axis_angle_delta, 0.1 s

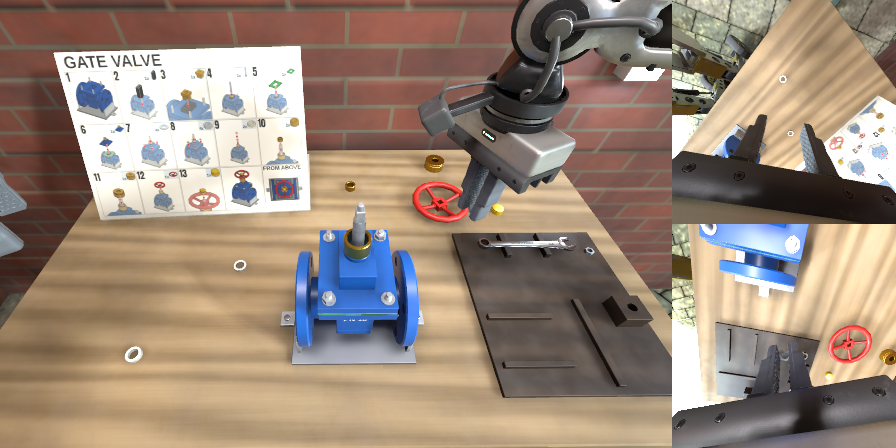R 403 -173 190, 0 0 -100, 91 42 0, 12. L 301 284 274, 0 0 -100, 87 50 0, 43. Base. Head 0 49. Camera 118 0 477, 66 0 -75, 0 -100 0

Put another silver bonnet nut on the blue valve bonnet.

right position: 0.7 6.0 1.1; rotation: 0.03 0.01 -1.00 7.5; gripper: 0.7
left position: 0.0 0.0 0.0; rotation: -0.96 0.28 0.09 0.1
